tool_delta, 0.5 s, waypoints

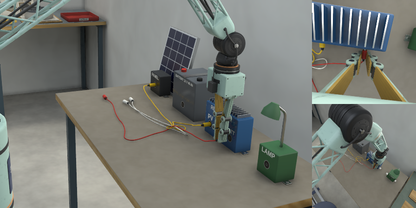R 254 687 1544, 0 100 0, 42 0 -91, 14. Camera 1552, 1 35 94, 100 -3 0

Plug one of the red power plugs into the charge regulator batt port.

R502500499500501500486
